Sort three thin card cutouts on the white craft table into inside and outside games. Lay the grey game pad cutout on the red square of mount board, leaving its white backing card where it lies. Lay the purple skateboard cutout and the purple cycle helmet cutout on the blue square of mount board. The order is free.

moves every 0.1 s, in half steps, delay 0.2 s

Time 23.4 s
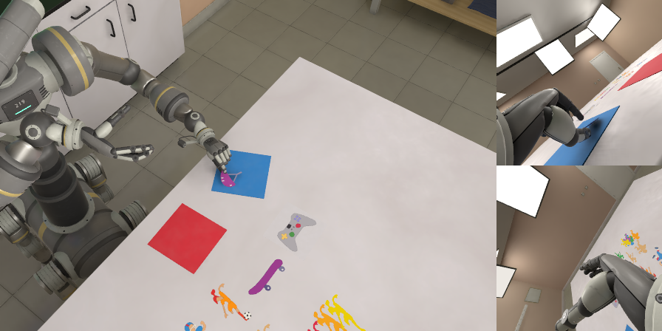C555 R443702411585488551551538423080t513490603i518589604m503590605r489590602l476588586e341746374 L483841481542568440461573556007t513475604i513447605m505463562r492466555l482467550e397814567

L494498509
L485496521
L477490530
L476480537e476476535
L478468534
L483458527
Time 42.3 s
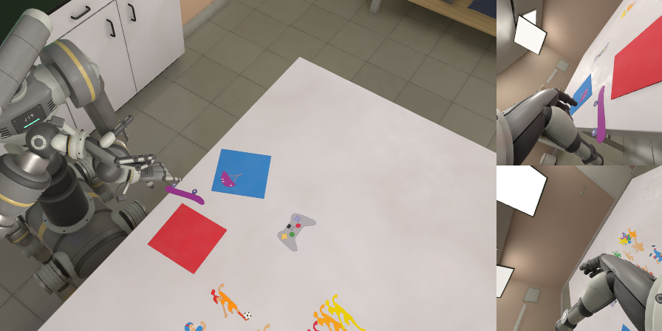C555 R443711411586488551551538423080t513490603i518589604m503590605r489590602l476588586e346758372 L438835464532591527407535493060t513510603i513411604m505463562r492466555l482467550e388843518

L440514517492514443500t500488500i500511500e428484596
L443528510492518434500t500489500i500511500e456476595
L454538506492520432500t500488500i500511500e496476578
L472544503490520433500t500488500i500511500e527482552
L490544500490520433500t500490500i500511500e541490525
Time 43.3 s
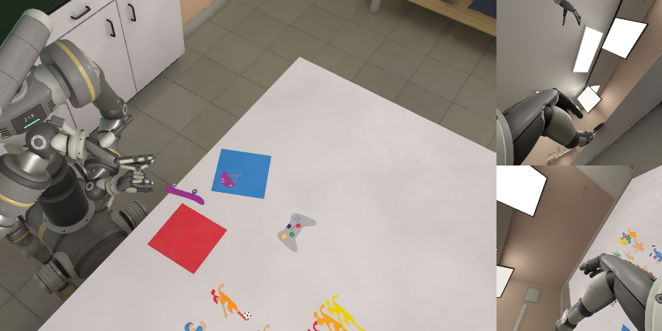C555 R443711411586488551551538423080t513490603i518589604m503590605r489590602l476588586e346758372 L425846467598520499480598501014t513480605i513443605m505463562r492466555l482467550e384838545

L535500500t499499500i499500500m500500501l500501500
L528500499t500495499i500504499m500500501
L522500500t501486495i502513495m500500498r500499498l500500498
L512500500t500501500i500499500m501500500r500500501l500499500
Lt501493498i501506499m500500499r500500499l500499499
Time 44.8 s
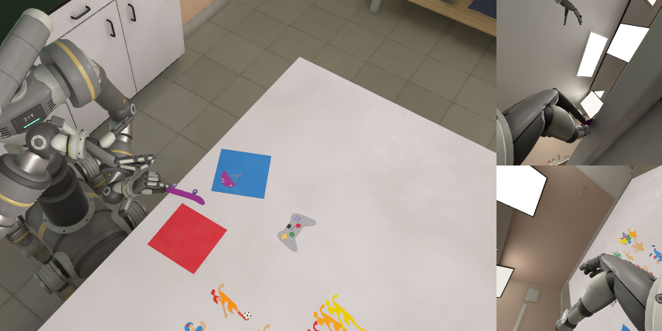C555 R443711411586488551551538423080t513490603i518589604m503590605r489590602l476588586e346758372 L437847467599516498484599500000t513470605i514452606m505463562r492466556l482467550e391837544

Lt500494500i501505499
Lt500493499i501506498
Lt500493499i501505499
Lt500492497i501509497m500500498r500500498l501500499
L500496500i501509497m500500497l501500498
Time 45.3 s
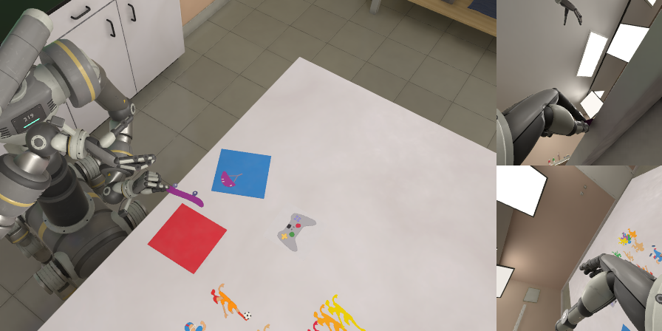C555 R443711411586488551551538423080t513490603i518589604m503590605r489590602l476588586e346758372 L437847467599516498484599500000t513466606i514455606m505463562r492466556l482467550e391837544

L500476500t501492498i502511497r500500497
L500450500i502510497m500500497l500500498
L502420500r500500498
L504402501r500499498l500499499
L514392508501498504500t500491497m500500499l500499499
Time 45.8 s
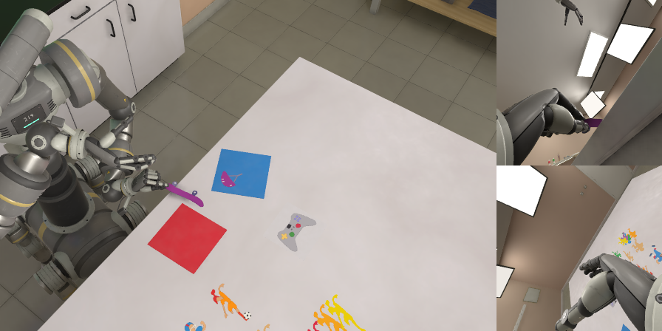C555 R443711411586488551551538423080t513490603i518589604m503590605r489590602l476588586e346758372 L437842467599516498484599500000t513466606i514455606m505463559r492466553l482467548e392836545

L527394514500496510500
L549406524500492520500e528488511
L569424534499488527500t500490497e534488506
L587450542500484533500e533490502
L595474546498480537500e532490496
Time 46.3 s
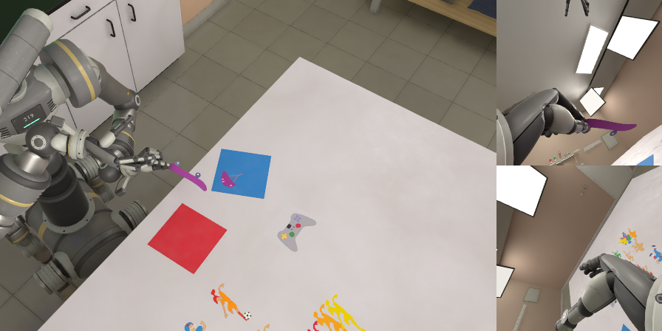C555 R443711411586488551551538423080t513490603i518589604m503590605r489590602l476588586e346758372 L443816470597524501476597499000t513466606i514455606m505463557r492465551l482466546e396833550

L600488547496480537500e535490494
L602496547494480536500e537490491
L600498547493480532500e536490487
L594500546493480528500e536490487
L587510544494484521500e531490490
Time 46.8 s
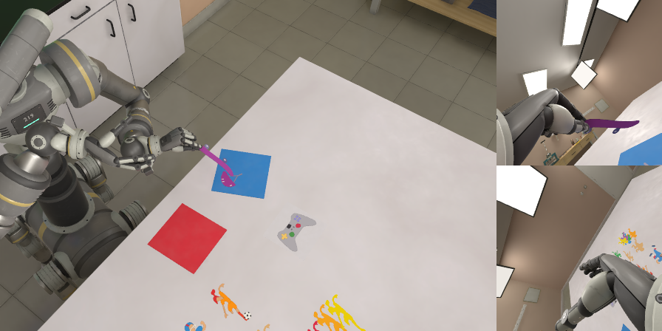C555 R443711411586488551551538423080t513490603i518589604m503590605r489590602l476588586e346758372 L467809482583554515447584491000t513466606i514455606m505463557r492465551l482466546e406830549

L580522539497486517500e522492496
L562540530497490509500e507496503
L540554519498494502500e493500507
L518560511
L505556503
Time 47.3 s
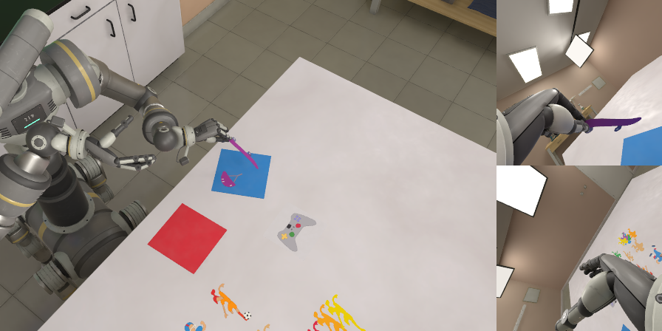C555 R443711411586488550551538423080t513490603i518589604m503590605r489590602l476588586e346758372 L489814493570568522435573479000t513466606i514455606m505463557r492465551l482466546e412828547

L493550497
L487540494
L483534495
L481532495
L483528495e488504500
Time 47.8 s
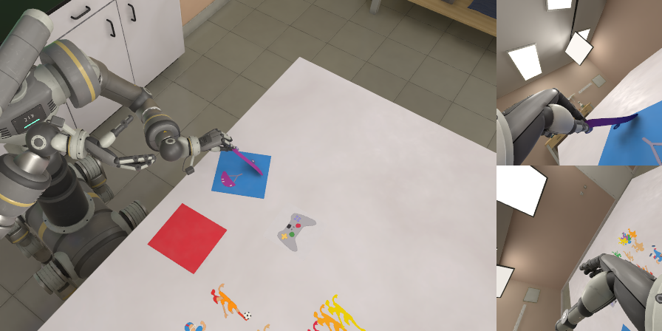C555 R443711411586488551551538423080t513490603i518589604m503590605r489590602l476588586e346758372 L490827494569568523435573478000t513466606i514455606m505463557r492465551l482466546e407830548

L485528495e492502501
L489526496
L491524495
L491522495
L493522497
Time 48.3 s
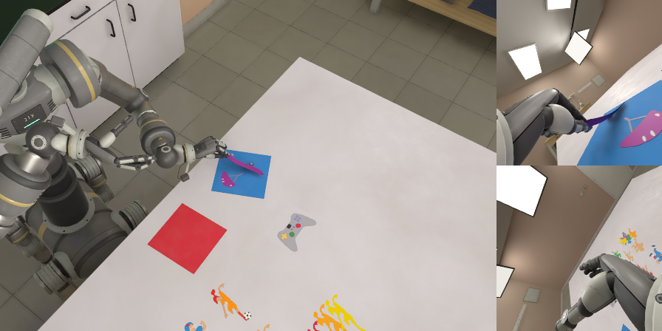C555 R443711411586488551551538423080t513490603i518589604m503590605r489590602l476588586e346758372 L486835493570568523436573478000t513466606i514455606m505463557r492465551l482466546e403832548

L496520499
L496518499
L496512499
hold
hold
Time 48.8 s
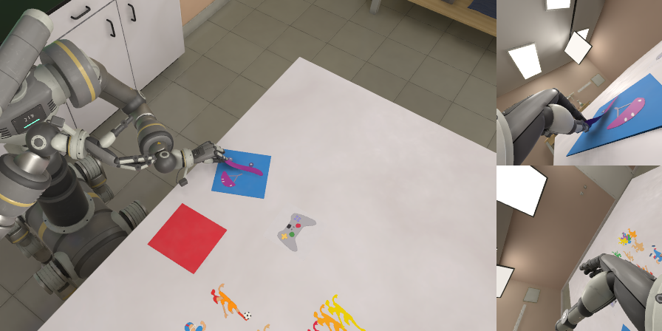C555 R443711411586488551551538423080t513490603i518589604m503590605r489590602l476588586e346758372 L484841492570568523435573478000t513466606i514455606m505463557r492465551l482466546e401833548

hold
L504500501
L509500503
L511500502
L509500503
hold
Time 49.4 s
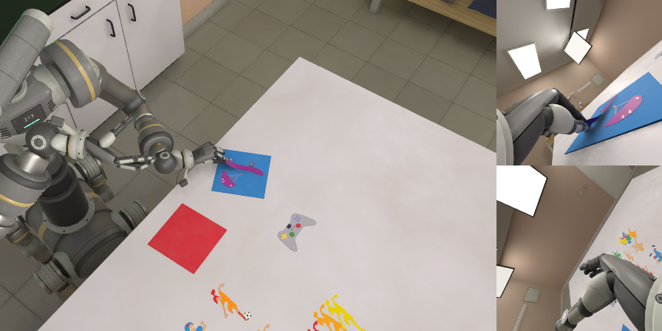C555 R443711411586488551551538423080t513490603i518589604m503590605r489590602l476588586e346758372 L485841492569568523435573478000t513466606i514455606m505463557r492465551l482466546e401833548

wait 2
Lt500492498i500508498
L500498500t500498499i499501499m500500502r500500502l500500501
Lt500506499i499494500m500500504r500501503
Lt501508499i499491500m500500505
Lt501508498i499489499r500501502l500500501
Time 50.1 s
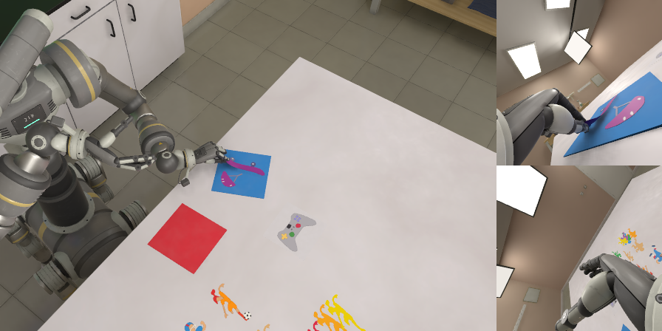C555 R443711411586488551551538423080t513490603i518589604m503590605r489590602l476588586e346758372 L486841492569568523435573478000t512467606i514456606m505463558r492466552l482466547e402833548

Lr500500502l500500501
Lt500502499i500496499l501501503
Li500499500
hold
hold
L493500497
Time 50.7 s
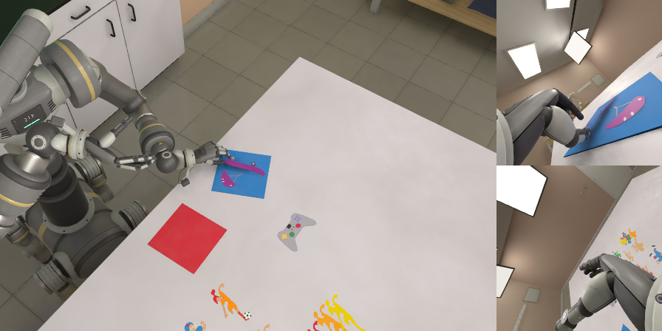C555 R443711411586488551551538423080t513490603i518589604m503590605r489590602l476588586e346758372 L486841492569568523435573478008t513475604i513446605m505463563r492466556l483467550e402833548

L481498493
L466492490
L457482487
L459472487e491502497
L467460488e500500498
L476454492
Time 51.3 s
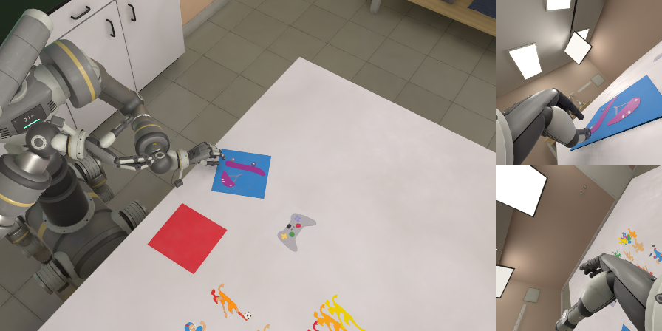C555 R443711411586488551551538423080t513490603i518589604m503590605r489590602l476588586e346758372 L479839490569568523435573478008t513475604i513446605m505463563r492466556l483467550e399834547

L487458494
L493464497
L498472500
L500482500
hold
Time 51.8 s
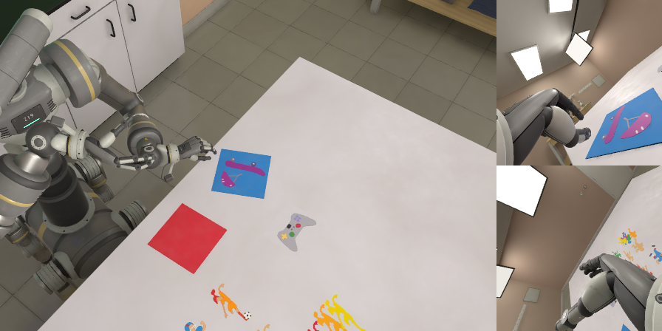C555 R443711411586488551551538423080t513490603i518589604m503590605r489590602l476588586e346758372 L474829488569568523435573478008t513475604i513446605m505463563r492466556l483467550e399834546

hold
hold
Lt503498501i499496501m500500501
Lt522489498i499482501m499499512r500500504l500500501
Lt538474488i500457493m497475538r499494527l499500512
Lt539460474i507447483m496431536r495460545l493483533
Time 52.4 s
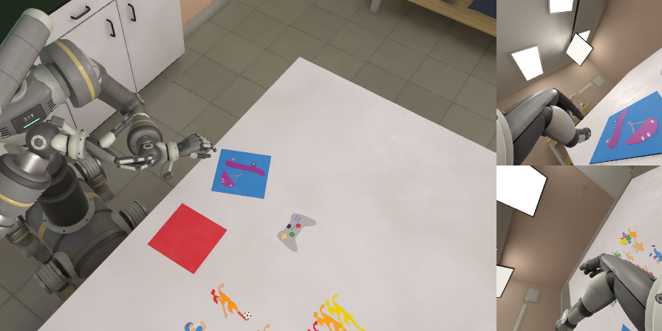C555 R443711411586488551551538423080t513490603i518589604m503590605r489590602l476588586e346758372 L474826488569568523435573478008t513475604i513445605m505463563r492466556l483467550e400834545

Lt519453464i510453477m498415513r495423529l486448532
Lt498460468i507477486m501435489r495422503l484434511
Lt490475479i504492493l487448491
Lt496491491i502500500m501494495l495478488
Lt496501503i502506505m500515509r500504502
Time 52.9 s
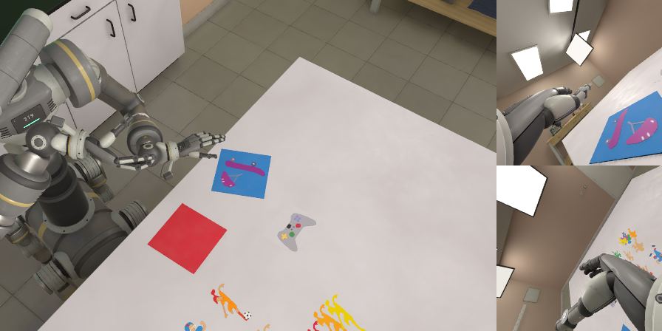C555 R443711411586488551551538423080t513490603i518589604m503590605r489590602l476588586e346758372 L474826488569568523435573478028t557424571i520384586m502383597r487400598l470423588e400834545

Lt494509511i502513510m500563512r502545514l502517510
Lt486515515i502516512m501587480r505580492l511554506
Lt481517514i501518511m501568452r506574460l516566479
Lt485511506i501513507r503541452l513548462
Lt490506502r501509470l507516465
